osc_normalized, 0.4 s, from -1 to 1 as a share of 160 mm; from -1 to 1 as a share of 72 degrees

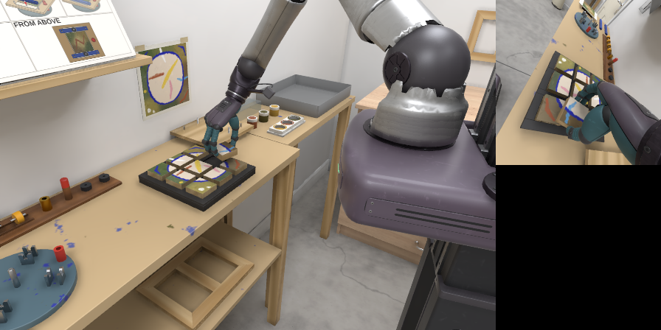R 484 -260 937, 2 -8 -100, 51 86 -6, 51, tips 15 14 124, 24 80 125, 7 80 125, -10 42 56, -22 42 51. Base. Camera 153 585 1385, 25 -84 -49, -95 -30 2

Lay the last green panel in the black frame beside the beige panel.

[0.107, -0.040, -0.025, -0.006, 0.001, 0.089, 0.25, 0.000, 0.000, 0.000, 0.000, 0.000, 0.000, 0.000, 0.000, 0.000, 0.000, 0.000, 0.000, 0.000, 0.000, 0.000, 0.000, 0.000, 0.000]
